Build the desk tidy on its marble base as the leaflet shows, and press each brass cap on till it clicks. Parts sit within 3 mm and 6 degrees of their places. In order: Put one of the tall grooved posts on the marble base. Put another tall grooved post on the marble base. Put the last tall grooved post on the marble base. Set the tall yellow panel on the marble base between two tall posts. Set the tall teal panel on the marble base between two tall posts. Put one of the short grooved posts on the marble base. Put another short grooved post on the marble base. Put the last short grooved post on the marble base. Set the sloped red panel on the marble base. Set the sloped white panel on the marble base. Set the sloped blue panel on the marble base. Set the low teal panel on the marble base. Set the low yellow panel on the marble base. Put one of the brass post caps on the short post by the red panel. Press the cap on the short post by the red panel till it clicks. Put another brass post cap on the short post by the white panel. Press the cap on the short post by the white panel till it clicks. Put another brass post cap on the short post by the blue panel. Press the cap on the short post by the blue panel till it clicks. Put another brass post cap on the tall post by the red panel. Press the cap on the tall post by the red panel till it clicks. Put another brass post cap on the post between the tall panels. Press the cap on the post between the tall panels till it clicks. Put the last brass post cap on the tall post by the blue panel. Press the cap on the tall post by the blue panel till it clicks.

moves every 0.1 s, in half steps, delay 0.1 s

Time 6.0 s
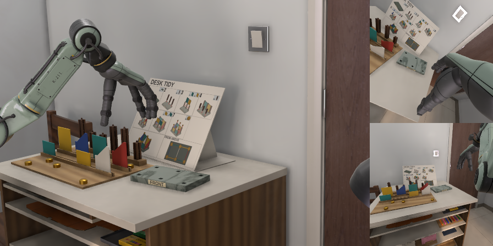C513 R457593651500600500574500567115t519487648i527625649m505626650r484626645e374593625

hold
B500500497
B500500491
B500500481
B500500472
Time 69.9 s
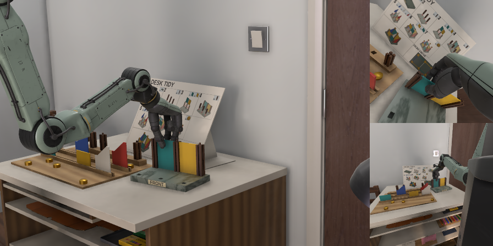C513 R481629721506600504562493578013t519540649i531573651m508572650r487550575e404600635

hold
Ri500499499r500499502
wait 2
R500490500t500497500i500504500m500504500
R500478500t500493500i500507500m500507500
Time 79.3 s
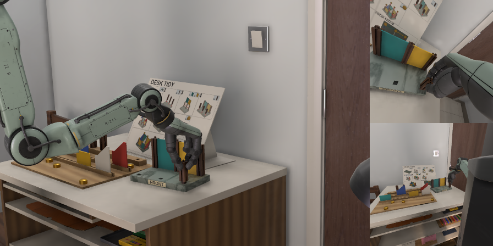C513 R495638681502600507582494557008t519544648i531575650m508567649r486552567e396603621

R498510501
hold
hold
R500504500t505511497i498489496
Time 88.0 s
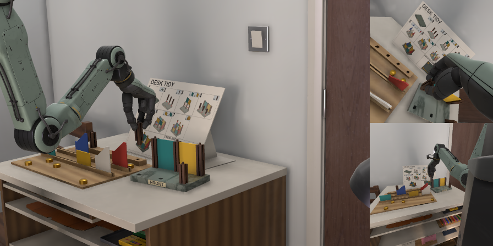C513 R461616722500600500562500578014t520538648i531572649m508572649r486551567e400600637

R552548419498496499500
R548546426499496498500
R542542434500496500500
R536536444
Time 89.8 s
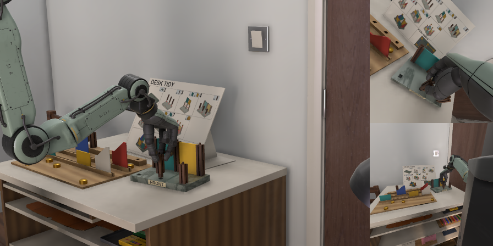C513 R477635697500600498560501580014t520538648i531572649m508572649r486551567e395603623

R500510500
R500512500
R500512500
R500512500
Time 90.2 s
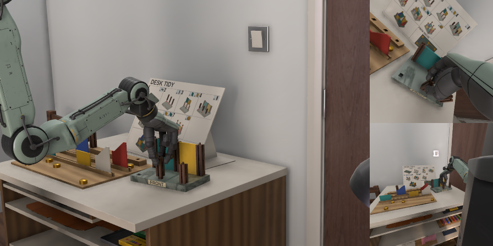C513 R477638697500600498561502579014t520538648i531572649m508572649r486551567e395603623

R500510500
R500508500
hold
hold
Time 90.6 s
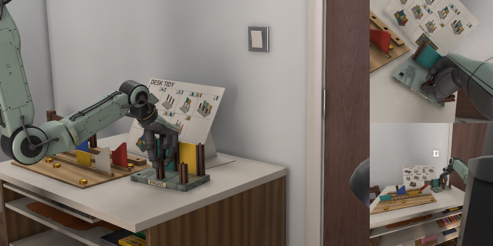C513 R477639697500600498561502579014t520538648i531571649m508572649r486551567e395603623

Rt501514496i498492498
Rt501506499i499497499m500497499
Rt500499500i501500500m500501500
Ri500501500
Ri500501500m500501500
Rt500499500i500501500m500501500
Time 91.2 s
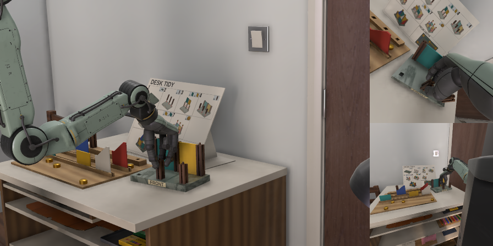C513 R477639697500600498561502579018t519536648i531573650m508573650r486551567e395603623

Rt500498500i500502500m500502500
Rt500496500i500504500m500504500
Rt500497500r500500501
Ri500504500m500504500r500498506
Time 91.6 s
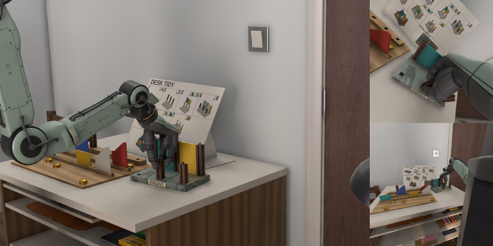C513 R477640697500600498561502579023t519533648i531576650m508576650r486551567e395603623

Rt500501500m500502500r501497508
R500492500t500499501i500503500m500503500r501497508
R500480500r501499506
R497468503r500500504
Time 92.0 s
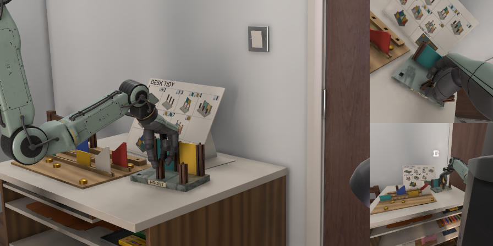C513 R477638697500600498561501579028t519532648i531580650m508580650r487548576e395603623

R490458507i499501500
R478450519r500500502
R464444535500502500500
R448450550
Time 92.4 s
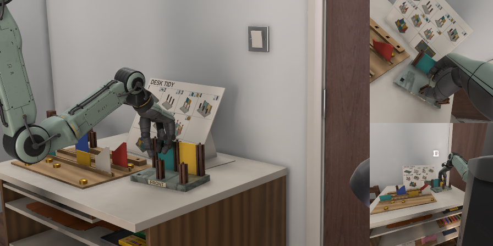C513 R474629700501600498561501579030t519532649i530581650m508581650r487548579e396603624

R434460560501502502500
R429468564501502502500
R429472564
R429472566501502502500
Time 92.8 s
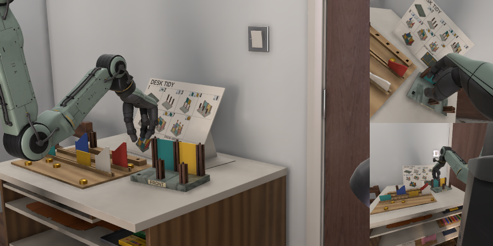C513 R459620713500600498563501578030t519532649i530581650m508581650r487548580e396602628

R426470569502504501500
R427474573
R430478574500502500500
R436488576
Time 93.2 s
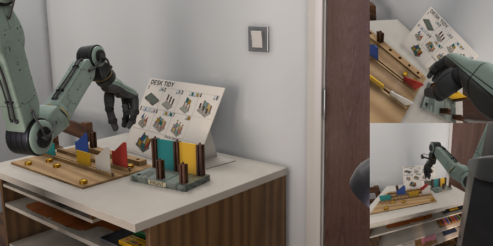C513 R443614728500600499564501577030t519532649i530581650m508581650r487548580e395601635

R446498580502502501500
R453508584502502501500
R457516591502502501500
R457520597502502501500
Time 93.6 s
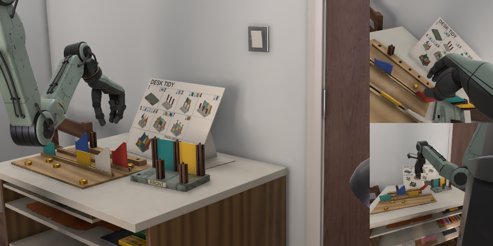C513 R431615746500600499566501575030t519532649i530581650m508581650r487548580e394598647

R457522597502504499500
R458520595
R461520590502502499500
R463520590
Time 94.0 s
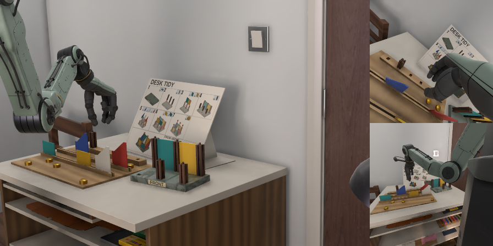C513 R422619768500600499567501574030t519532649i530581650m508581650r487548580e392592662

R460520593502502501500
R461520590
R465522583502502499500
R473520566504502499500
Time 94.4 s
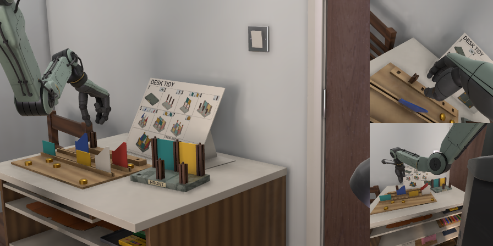C513 R413624787500600498569501573030t519532649i530581650m508581650r487548580e390583677

R482518547
R491514526
R499510511
R501508502
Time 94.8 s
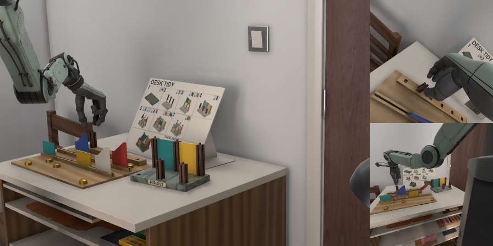C513 R409627797500600500569500572030t519532649i530581650m508581650r487548580e388576686

R502504499500502500500
hold
hold
hold
R502506499
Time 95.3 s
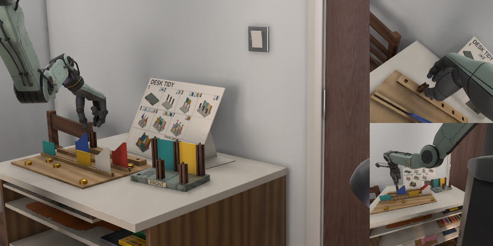C513 R409628797500600500570500572030t519532649i530581650m508581650r487548580e388575686

R501512498501502502500
R503524497501504502500
R503534497500504500500
R502534499
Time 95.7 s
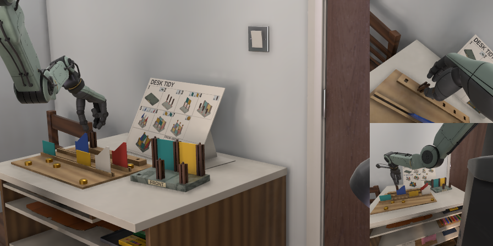C513 R409631796499600500571501571030t519532649i530581650m508581650r487548580e388575686

R500526500t501503500i500499500m500499500
R500518500t501506500i500495500m500495500
R500510500
R500504500t500505500i500495500m500495500
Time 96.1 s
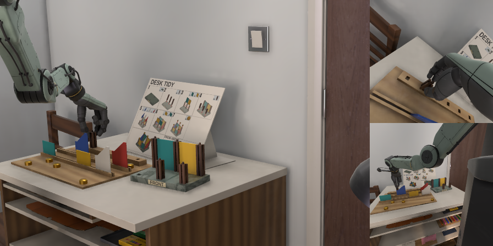C513 R410637796500600500571501570026t519534649i530579650m508579650r487548580e388575686

Rt500505500i500495500m500495500
Rt500505500i500495500m500495500
Rt500501500i500499500m500499500
Rt500508497i500498498m500498498r500500499
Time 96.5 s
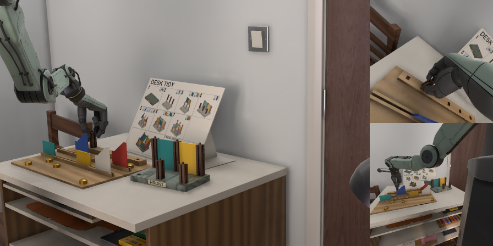C513 R410638796500600500571500570017t520538650i531574650m508574650r487548580e388575686

Rt501515495i499495498m500495497r500500496
Rt502519493i499492497m500492496
Rt502517495r500500496
R499498498i499491498m499491497r500500497
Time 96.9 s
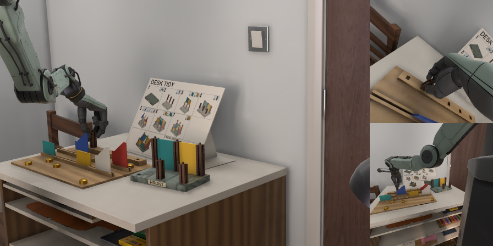C513 R410638796500600500571500570015t520541648i531574650m508575650r487548577e388575686

R499488498r500500497
R500476500r500500497
R502460499r500501497
R503444495
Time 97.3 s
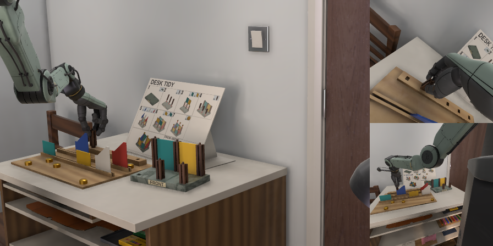C513 R410635796500600500571500570014t520540649i531574650m508574650r487548573e388575686

R506434484i498492497r500501497
R510432468
R516442448500498500500
R524454431500496500500r500501498
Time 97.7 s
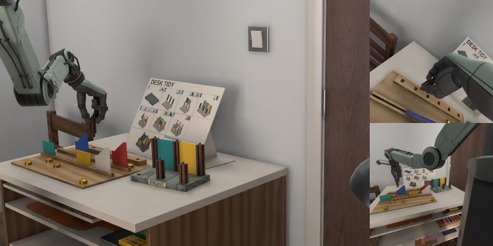C513 R411622793500600500571500570014t520540649i530574650m508574650r487549569e388578683

R528466417498494501500
R531472410
R533474405498496501500r499502499
R534474401498494501500
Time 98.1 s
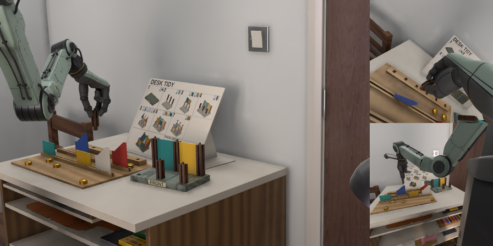C513 R416614778500600501569499572014t520540649i530574650m508574650r487550568e391587671

R536474398498494499500
R536474398498496499500
R535480405498496501500
R537486410498494501500
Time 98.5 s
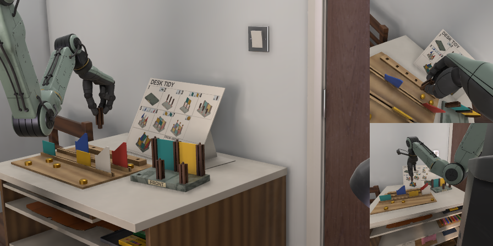C513 R424607754500600501566499575014t520540649i530574650m508574650r486552567e393595656

R546496414
R556508418496496501500
R564520419498494501500
R570528424498494501500
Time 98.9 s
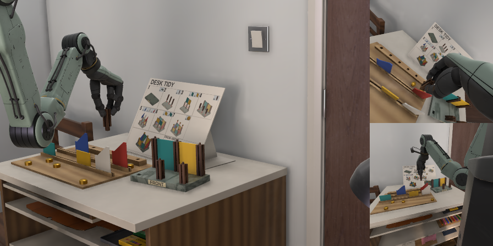C513 R434606735500600501563500577014t520540649i530574650m508574650r486552567e395599643

R570532430498496501500
R567534435499496498500
R560540439499496498500
R553546445499496498500
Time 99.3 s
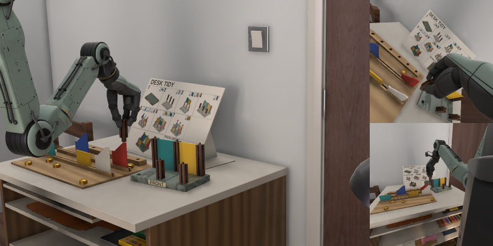C513 R448612721499600500560500580014t520540649i530574650m508574650r486552567e395602632

R542558459
R528564473500498500500
R515562485
R503554495
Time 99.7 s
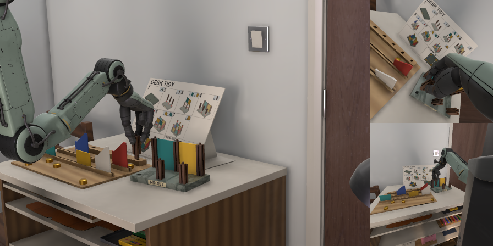C513 R459625710500600500558500582014t520540649i530574650m508574650r486552567e393603625

R500538500499500498500
R500522500
R500512500
hold
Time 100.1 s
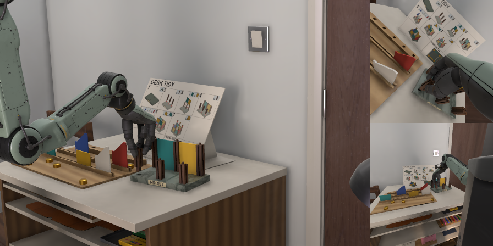C513 R459634710500600500558500582014t520540649i530574650m508574650r486552567e391603622

hold
hold
hold
R500502500500502500500
R498506499501506498500
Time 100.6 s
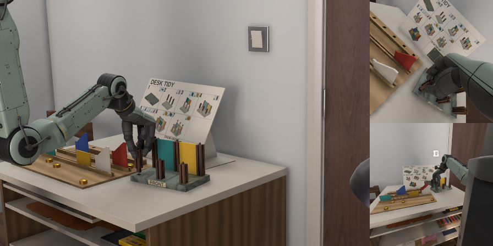C513 R459634710500600500558500582014t520540649i530574650m508574650r486552567e390603622

R498508499501508498500
R498510499501504498500
R500510500
R500512500
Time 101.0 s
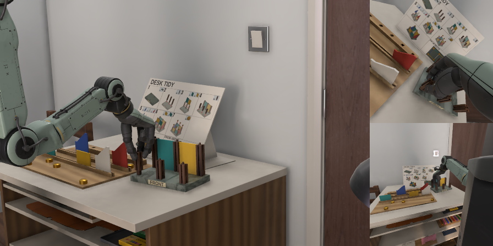C513 R459636710502600501561498579014t520540649i530574650m508574650r486552567e389603620

R500512500
R498512501
R498510501
R500510500
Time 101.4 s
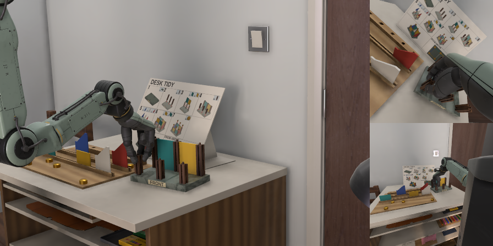C513 R459639710502600501561498579014t520540649i530574650m508574650r486552567e388604620

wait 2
Rt501515496i499493498m500493497
Rt500507498i500497499m500497498
Rt500499500i500501500m499500500
Rm500501500
Ri500501500
Rt500499500i500501500m500501500
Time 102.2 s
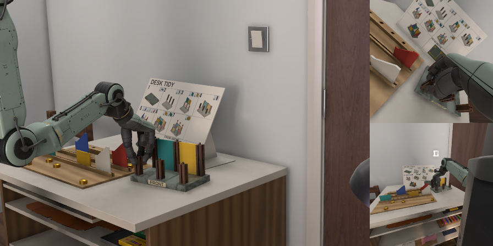C513 R459640710502600501561498579017t520538649i530575650m507575650r486552567e388604620

Rt500498500i500502500m500502500
Rt500494500i500505500m500505500r500499502
Ri500504500r501497507
Ri500502500m500502500r501497508
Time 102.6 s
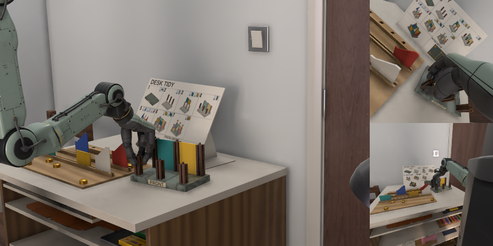C513 R459640710502600501561498579024t519535649i530579650m508578650r486551568e388604620

Rt500499500r501497508
R500494500r500499506
R500484500
R499470502r500500503
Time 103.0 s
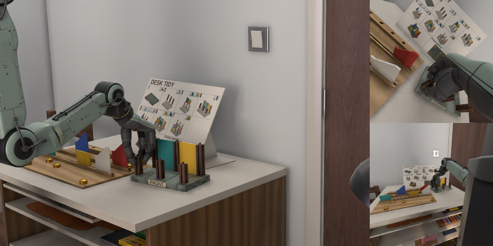C513 R459639710502600501561498579028t519533649i530579650m508579650r487548578e388604620

R495458505498502499500t500501500
R488446516494504493500t500505500i500496500m500496500r500500501
R479438529491504490500t500506500m500495500
R470444542485504485500i500495500
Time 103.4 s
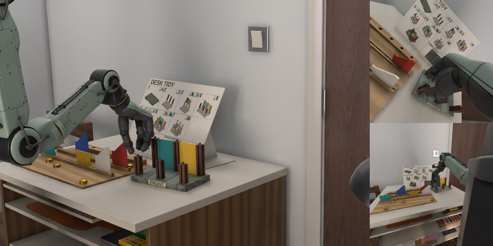C513 R457629712506600498562498578023t519535649i530578650m508577650r487548580e390603622

R461456555482508482500i500499500m500499500
R455472563481510478500t501506498i500497499m500497499r500501498
R452490566479508477500t500501500i500498500m500499500r500501500
R453506563479508479500t500505499i500498500m500498499r500500499
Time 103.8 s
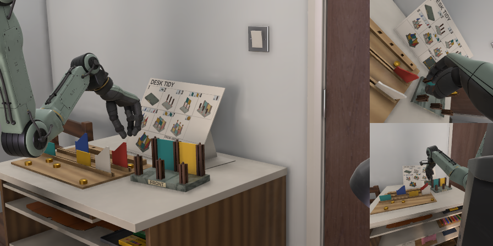C513 R450621722518598487566498575016t520539649i530575650m508575650r487548579e392602633

R460518555482508482500t500509497i500496499m500496498r500500497
R468524542488506487500t500498500i501500500m501500500r500500501
R478524531491504490500
R488518518i500502501m500502502
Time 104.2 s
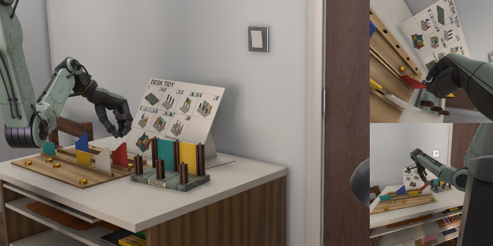C513 R441624734531591471571498571008t520544647i531572649m508572649r487549578e391599645

R496512507499500498500
R498506501
hold
hold
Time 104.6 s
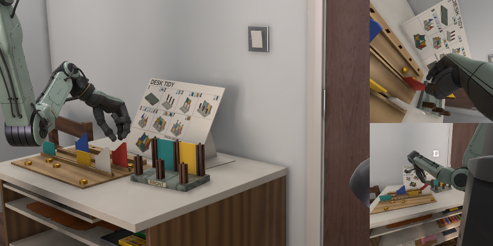C513 R440626736532590470571498570015t520539648i531573650m508573650r487549580e390598647

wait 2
R502506501
R502514501498498501500
R501526502
R501536502500498500500
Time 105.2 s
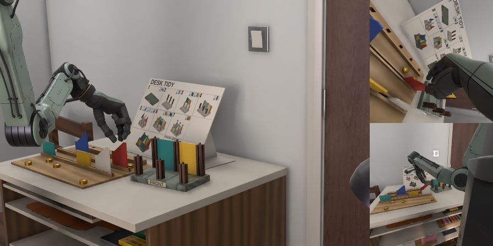C513 R441628736532590470571499571015t520539648i531573650m508573650r487549580e390598647

R500540500
R499538498t500500501i500498500m500498500
R500526500t500504501i500495500m500495500
R500512500i500495500m500494500
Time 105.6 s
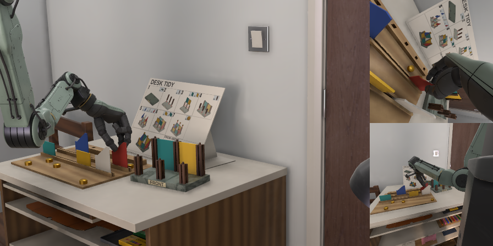C513 R441636736532590470570499571014t520539648i531573650m508573650r487549580e390599645

Rt500506500i500495500m500494500
Rt500506500i500495500m500494500
Rt500506500i500495500m500495500
Rt500502499i500498499m500499499
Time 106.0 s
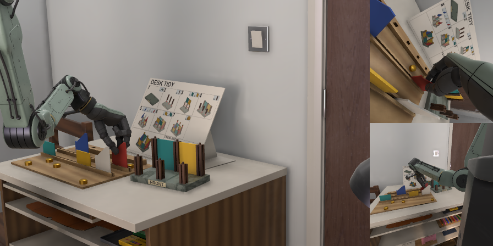C513 R441638736532590470570499571002t520545649i531567650m508566650r487549580e390599645

Rt500507497i499497499m500497498r500500499
Rt501513495i499495498m500495497r500500496
Rt501516494i498493497m499493496
Rr500500496
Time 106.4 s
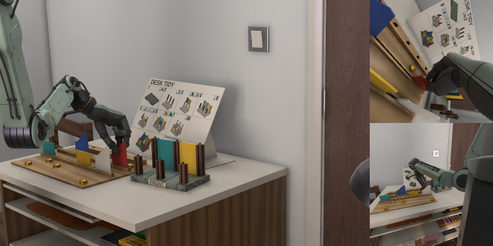C513 R441638736532590470570499572000t520546649i531565650m508565650r487549579e390599645

Rt501515495i498493497m499492496r500500497
R500490500r500500497e500490500
R500476500t502515495r500500497e500476500
R500460500r500501497e500464500
